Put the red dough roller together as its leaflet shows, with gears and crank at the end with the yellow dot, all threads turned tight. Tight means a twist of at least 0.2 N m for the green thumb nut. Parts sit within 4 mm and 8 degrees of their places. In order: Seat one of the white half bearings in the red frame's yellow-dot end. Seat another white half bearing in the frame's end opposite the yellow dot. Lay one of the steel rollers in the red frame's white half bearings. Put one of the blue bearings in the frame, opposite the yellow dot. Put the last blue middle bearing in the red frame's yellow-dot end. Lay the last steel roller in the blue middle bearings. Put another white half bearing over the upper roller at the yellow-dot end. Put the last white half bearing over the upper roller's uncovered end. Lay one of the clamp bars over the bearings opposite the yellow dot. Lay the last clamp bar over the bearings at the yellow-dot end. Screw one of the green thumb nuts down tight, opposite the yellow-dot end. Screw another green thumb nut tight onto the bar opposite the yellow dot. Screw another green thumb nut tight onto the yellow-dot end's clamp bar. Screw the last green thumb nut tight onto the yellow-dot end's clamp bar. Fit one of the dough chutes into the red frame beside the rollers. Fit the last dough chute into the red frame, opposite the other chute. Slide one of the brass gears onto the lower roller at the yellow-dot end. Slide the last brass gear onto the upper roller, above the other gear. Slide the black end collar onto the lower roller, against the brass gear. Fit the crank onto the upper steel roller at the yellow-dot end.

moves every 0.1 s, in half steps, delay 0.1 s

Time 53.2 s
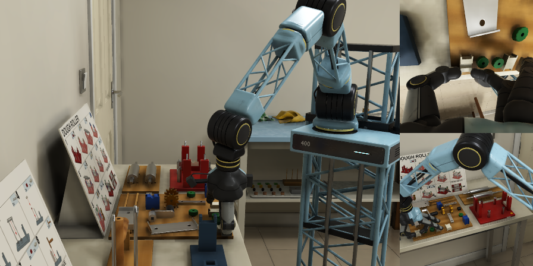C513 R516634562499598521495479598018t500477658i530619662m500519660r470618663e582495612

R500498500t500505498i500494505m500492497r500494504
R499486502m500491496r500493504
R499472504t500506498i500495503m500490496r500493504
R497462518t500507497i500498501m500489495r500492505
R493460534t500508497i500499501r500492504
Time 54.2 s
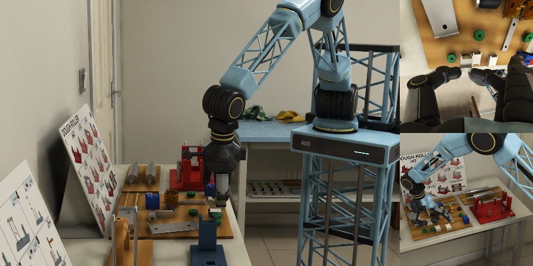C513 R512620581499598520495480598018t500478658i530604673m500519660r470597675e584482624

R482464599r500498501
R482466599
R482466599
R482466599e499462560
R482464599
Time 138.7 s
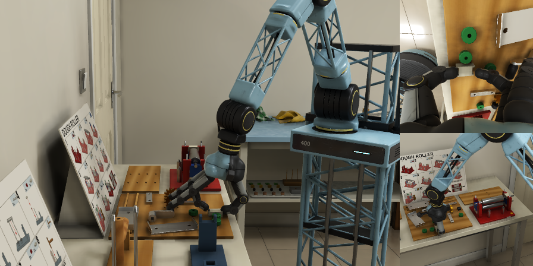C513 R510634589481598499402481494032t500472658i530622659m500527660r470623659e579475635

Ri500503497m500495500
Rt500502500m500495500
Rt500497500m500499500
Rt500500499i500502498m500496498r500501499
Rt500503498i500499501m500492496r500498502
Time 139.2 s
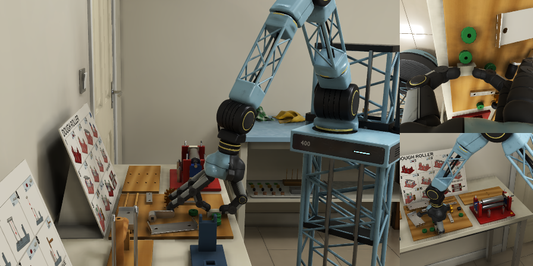C513 R510634589481598499402481494024t500475658i530621660m500522660r470622659e579475635

Rt500506497i500495504m500489495r500494505
Ri500493506r500492507
Rt500507497i500492506m500488495r500491506
Ri500493505r500493505
Rr500493505
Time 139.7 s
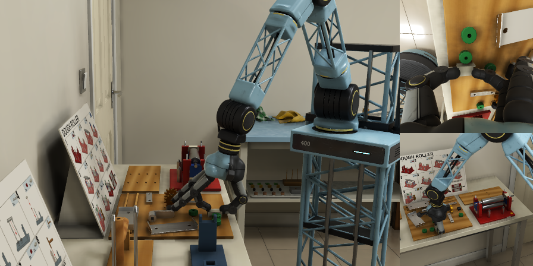C513 R510634589481598499402481494023t500475658i530611668m500521660r470611668e579475635

R500498500i500499501r500492505
R500488503r500496503
R501480506498496499500
R505480513498484499500
R507488522500470500500r500502499
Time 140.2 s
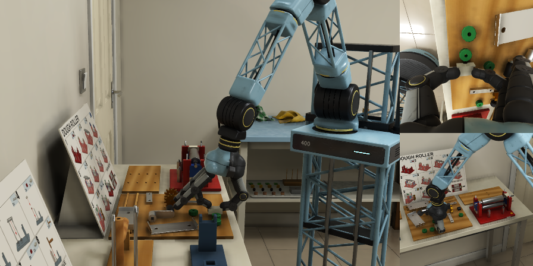C513 R511631589481598498402481492023t500475658i530608670m500521660r470606672e579474637

R509496528500458500500
R510500534500450500500
R510500534501450498500
R509502528501456498500
R508510520498472499500
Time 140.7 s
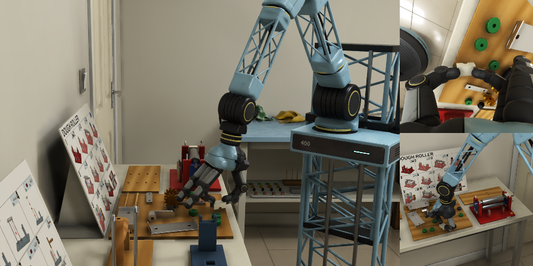C513 R513630597483598492413481454023t500475658i530608670m500521660r470608671e574469649

R504518515498486499500
R501518508
R499512502t500505498m500491496
R500506500t500502499m500497498
Rt500499500m500501500
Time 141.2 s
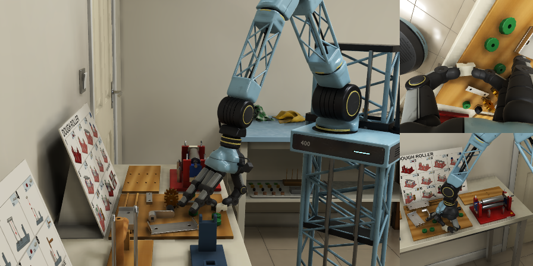C513 R514634599484598490418481446023t500475658i530608670m500521660r470608671e570469652

hold
Rt500498500m500501500
Rm500502500
Rt500496500m500503500
Rt500497500m500503500
Rt500499500i500505496m500503500r500506496
Ri500509494r500509494
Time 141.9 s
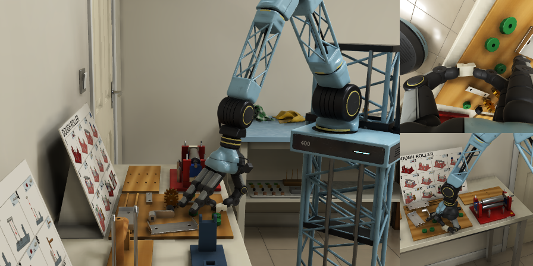C513 R514634599484598490418481446029t500472657i530608670m500524660r470608671e570469652

Ri500510493m500501500r500512491
Ri500511491r500510492
Ri500508493r500509493
Ri500505496
Rr500503497
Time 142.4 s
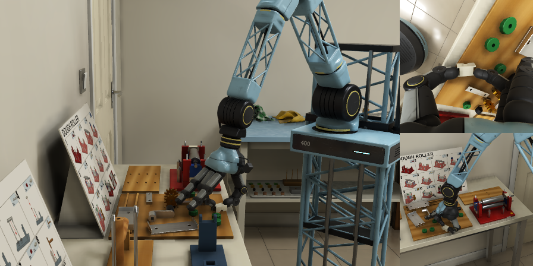C513 R514634599484598490418481446031t500472657i530619662m500526660r470621660e570469652

R500498500i500505496r500503497
R500486500500496500500
R502476501501490498500r500504496
R502478501502476497500
R500486500505460493500i500502498
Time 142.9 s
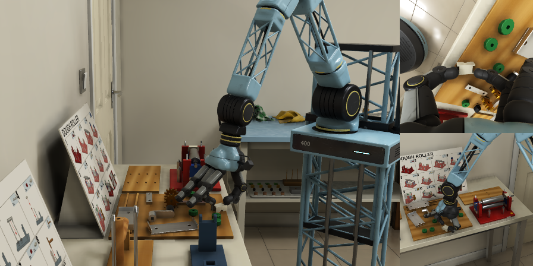C513 R514631599485598490420482443031t500472657i530623658m500526660r470622660e570468654

R499492502507446493500r500503497
R500490503509438491500
R503490502510436492500
R500490500509434494500r500503497
R503492500511434495500
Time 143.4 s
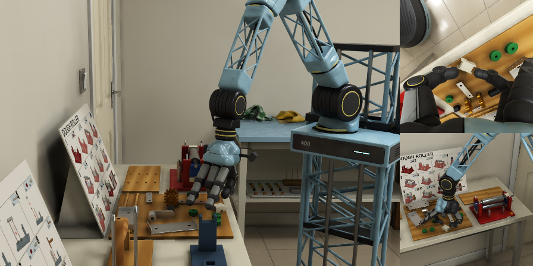C513 R515628600495600492454491412031t500472657i530623659m500526660r470621661e561469663

R503492500512436496500
R504492501511436498500r500503497
R504492501513434499500
R503492502512436501500r500503497
R506492499510440502500r500503497
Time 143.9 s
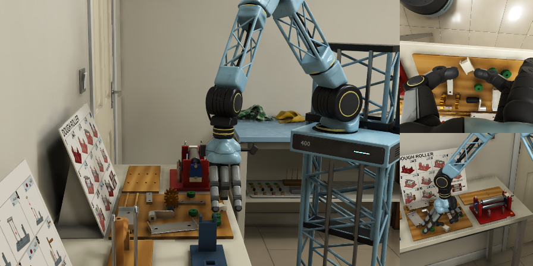C513 R516626600500600501513501401031t500472657i530623659m500526660r470619662e556471666

R507492500509450504500r500503497e495502504
R506494502508460503500r500503497e498502503
R503504502504474501500
R503510500502486501500r500505496
R503512500
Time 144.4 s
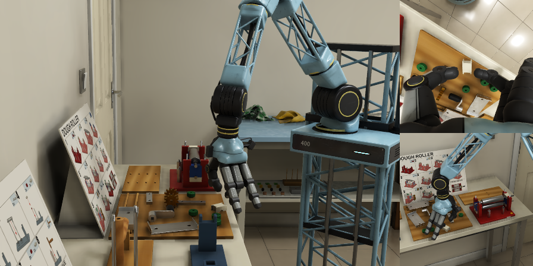C513 R517625601496600508553509415031t500472657i530623659m500526660r470616665e555472667

R502510501r500505496
R502506501500500500500r500505496
Rr500504496
R500500500
Rr500504496
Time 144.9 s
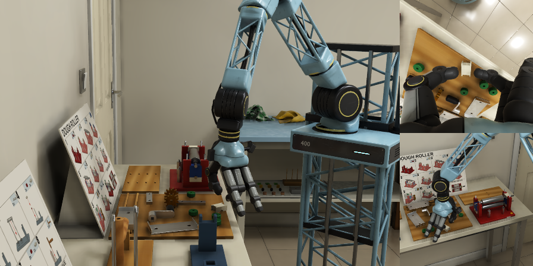C513 R517627601495600508555509417031t500472657i530623659m500526660r470621660e554473666

Rr500503497
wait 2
R500508500500498500500r500503497
R498516499500496500500
R498524499r500503497
R500526500r500503497
R502522501r500503497
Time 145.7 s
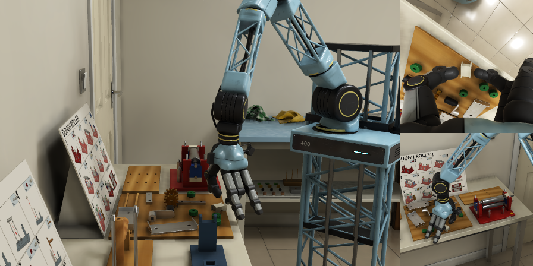C513 R517630600495600508556509418031t500472657i530623659m500526660r470618663e553475665

R500514500r500503497
hold
Rr500505496
Rt500502501i500502498m500498500r500509492
Rt500505501m500495500
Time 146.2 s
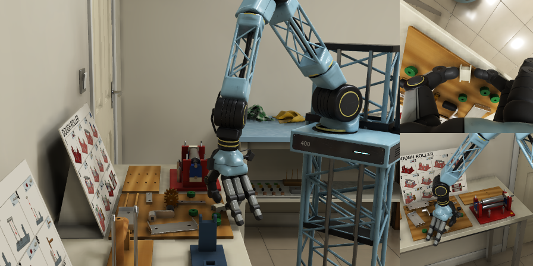C513 R517633600495600508556509418031t500472657i530623659m500526660r470616664e551476663

Rt500505500m500495500
Rt500504500m500495500
Rt500503500m500495500
Rt500503500m500495500
Rt500503500m500495500
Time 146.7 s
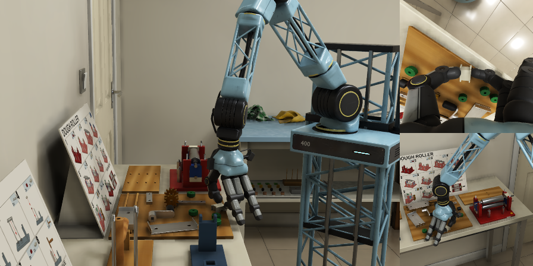C513 R517633600495600508556509418020t500477658i530622660m500520660r470620661e551476663

Rt500500499m500498499
Rt500503497i500499500m500494496r500502498
Rt500506496i500496503m500490494r500498502
Rt500507496i500493506m500490495r500494505
Rt500509496i500494504m500489495r500493505
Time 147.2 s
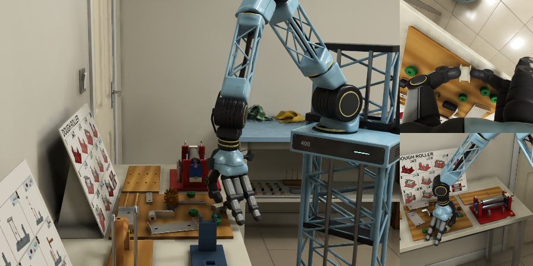C513 R517633600495600508556509418017t500477658i530616665m500517660r470618663e551476663

Ri500495503r500493505
Ri500496503r500495504
Ri500492505r500494504
R500498500i500493504r500496503
R500486500i500497502r500499501
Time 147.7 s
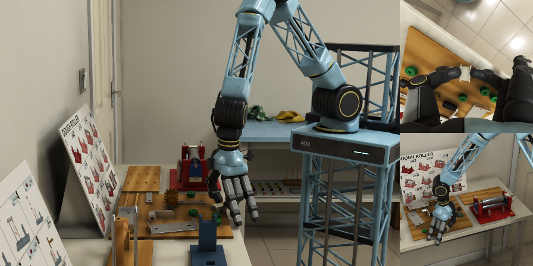C513 R517633600495600508556509418017t500477659i530609670m500517660r470609669e551476663

R500468503t500508495i500497501
R498444510500504500500
R493428520500510500500
R485424539500518500500i500496502
R478430560500524500500i500494503
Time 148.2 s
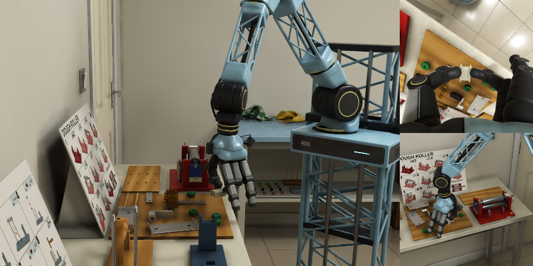C513 R516621603495600508552509415017t500477659i530601673m500518660r470608670e556470669

R472446578501530498500
R469458586501532498500
R469468590501532498500
R469470593500530500500
R466472594500530500500
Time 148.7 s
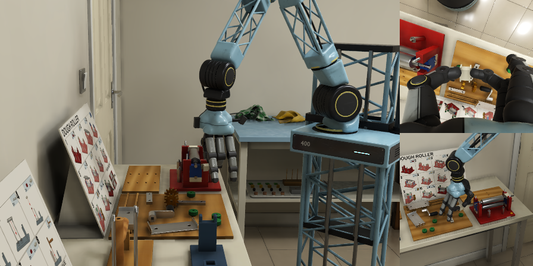C513 R509608625498600508528509404017t500477659i530596676m500518660r470608670e566462682

R468472592501530498500
R471474584501524498500
R475480575503518500500
R480492557503510500500
R485506539
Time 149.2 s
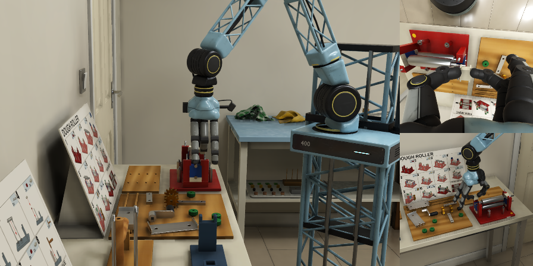C513 R501602646500600509506509401017t500477659i530596676m500518660r470608670e572457691

R492522521e482506509
R498532506
R500526500
R500514497
R502504501
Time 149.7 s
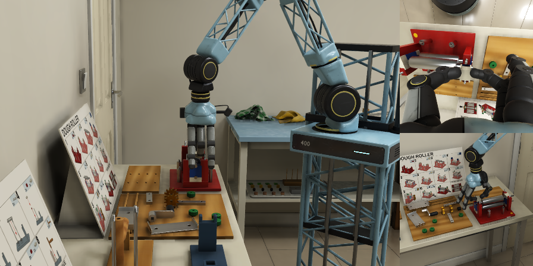C513 R499608650500600509506509401017t500477659i530596676m500518660r470608670e568459693

hold
hold
R500500500
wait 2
R500502500497502500500
R500504500494502501500
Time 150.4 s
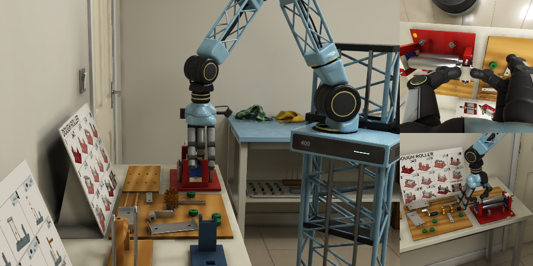C513 R499608650500600509506509401017t500477659i530596676m500518660r470608670e567459693

R500506500494500501500
R501506498
R501508498497500500500
R501510498
R500510500
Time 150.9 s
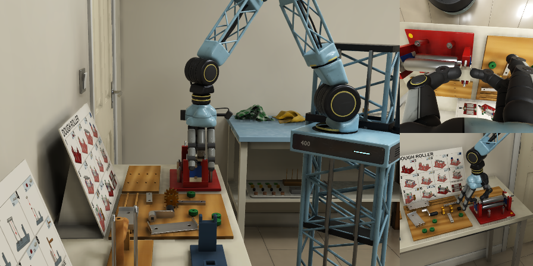C513 R500610650500600506505506400017t500477659i530596676m500518660r470608670e567459694

R500510500
R501510498
R501510498
R500508500
R500508500
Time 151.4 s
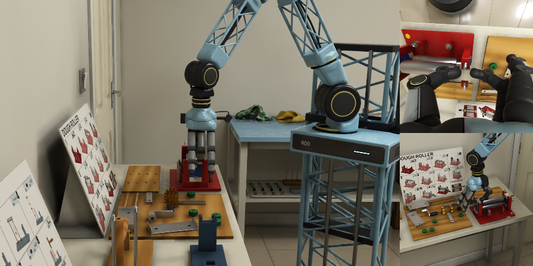C513 R500612650500600505505505400017t500477658i530596676m500518660r470608670e565460693

R500508500t500504498m500494498
Rt500499500m500499500
R500500500m500501500
Rt500499500
Rt500499500m500502500
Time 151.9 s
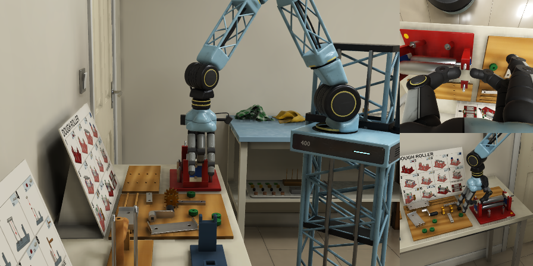C513 R500614650500600505505505400018t500476658i530596676m500518660r470608670e564460693

Rt500498500m500502500
Rt500497500i500505497m500504500r500503498
Rt500498500i500517490m500504500r500509493
Rt500499500i500520488r500512491
R500490500i500516490
R500476500t500501500i500513491m500499500
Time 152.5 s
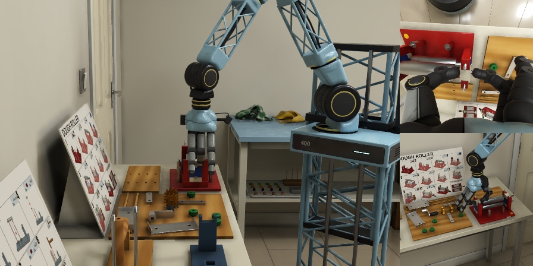C513 R500614650500600505505505400025t500474658i530612666m500523660r470615665e564460693

R501462491i500509493m500499500r500505495
R500454478500502500500i500506494r500505495
R499460456498504499500i500503497
R498472433498508499500i500502498r500503497
R497490413498510499500
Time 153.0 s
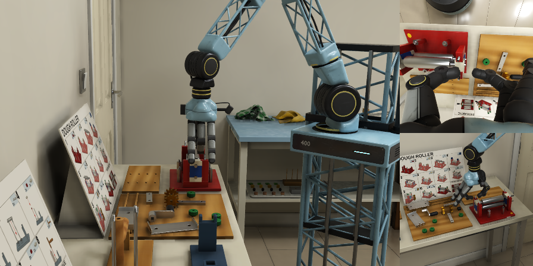C513 R500604644500600504503504400024t500475658i530623658m500522660r470619662e569458693

R498502398497512500500r500503497
R497516396496512499500r500503497
R497528400494512501500
R498546416494512501500
R500562434497510500500r500506495
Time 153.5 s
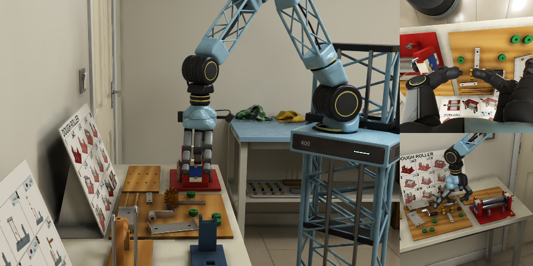C513 R499607618500600502492502400024t500475658i530624657m500522660r470616665e562463682

R500572458497506500500
R499576480
R501566496496502502500r500505496
R499550502r500505496
R500530500r500505496
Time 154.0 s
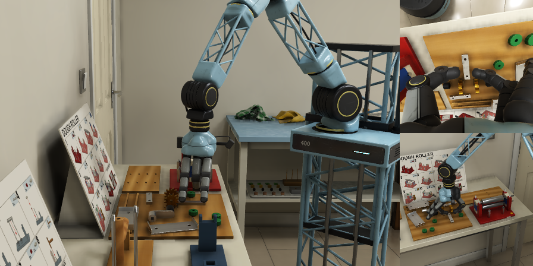C513 R499624610500600501488501401024t500475658i530624657m500522660r470619662e552472672

R502516501r500504496
R502508501
Rr500503497
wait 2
Rr500504496
hold
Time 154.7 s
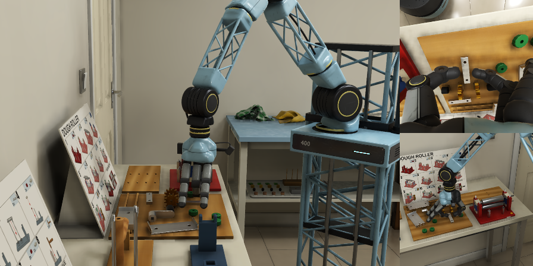C513 R499628610500600500487500401024t500475658i530624657m500522660r470622659e550474670

hold
R500510500r500503498
R500520500501498498500
R500526500
R500524500
R502520501
R500514500
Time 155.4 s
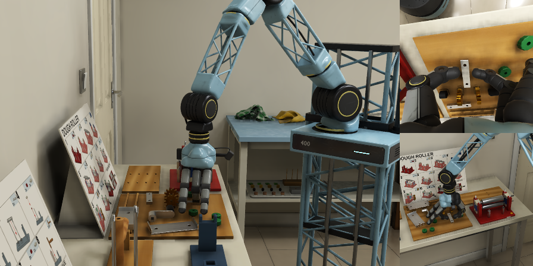C513 R499633610501600501488501401024t500475658i530624657m500522660r470624657e547477669

R500506500
hold
Rt500502500m500498500
R500500500t500505500m500495500
Rm500495500
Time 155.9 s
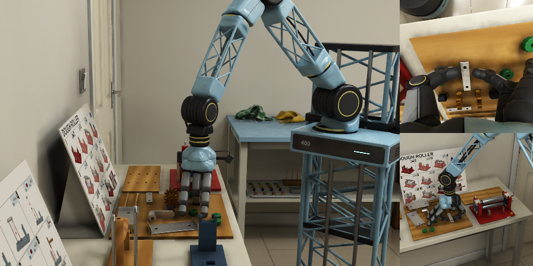C513 R499635610500600501488501401024t500475658i530624657m500522660r470624657e547478668

Rt500505500m500495500
Rm500495500
Rt500504500m500495500
Rt500499499m500499499
Rt500501498i500498502m500497498r500498502
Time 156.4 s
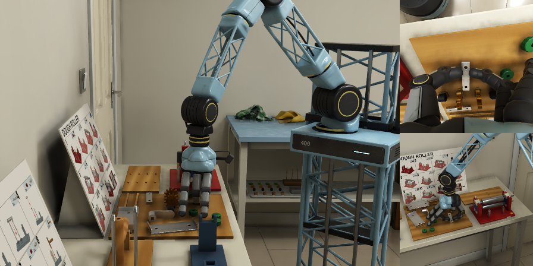C513 R499635610500600500488501401011t500481659i530624657m500515660r470624657e547478668

Rt500503497i500494505m500493496r500493506
Rt500505497i500493506m500492496r500493506
Ri500492506r500492506
Rt500507497i500492506m500490496r500492506
Ri500492506r500492506
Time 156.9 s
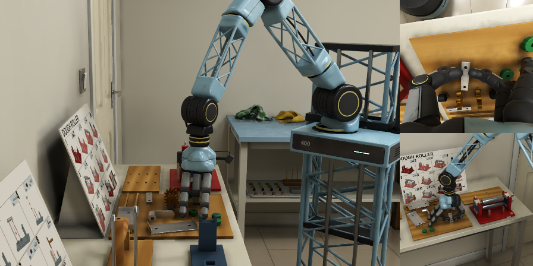C513 R499635610500600500488501401010t500480658i530617663m500514660r470617663e547478668

Ri500492505m500490495r500492505
Ri500492505r500492505
R500498500i500492505r500492505
R500488503i500492505r500492505e501496508
R500472503i500492505r500492505e510488514
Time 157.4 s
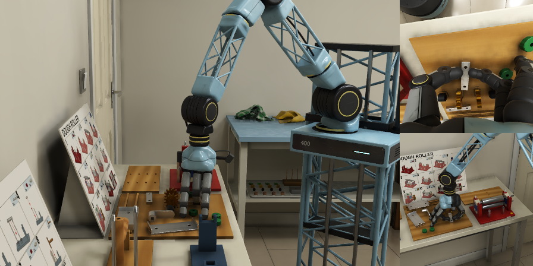C513 R499634610500600500488500401010t500481658i530608670m500514660r470608669e547477668

R500450503i500492504r500493504e522476518
R500430503e532468525
R502416518500496500500
R503414538500492500500i500497501r500498501
R505422559500490500500
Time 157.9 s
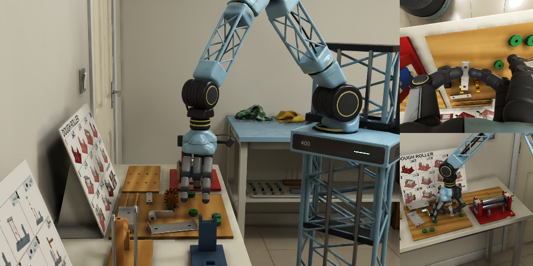C513 R499621612500600500489500401010t500481658i530597675m500514660r470599675e553470675

R505434577501488498500
R505448591501488498500
R505458598501488498500
R506466597501490498500
R506474589501490498500
